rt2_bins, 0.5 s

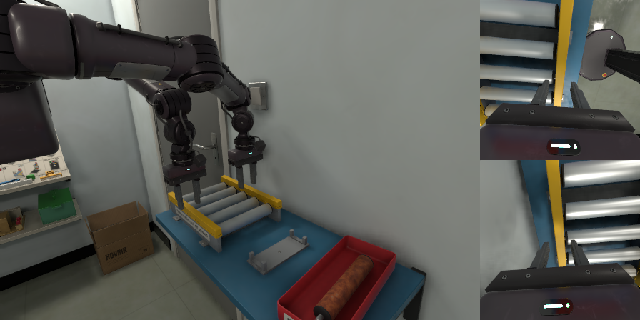R 621 -112 86, 0 0 -100, -99 14 0, 42. L 407 -82 89, 0 0 -100, -99 14 0, 42. Base. Camera 45 -689 423, 66 69 -30, 71 -70 -7

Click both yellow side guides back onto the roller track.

0 85 99 162 128 128 128 93 90 178 163 128 128 128 93 128 128 128
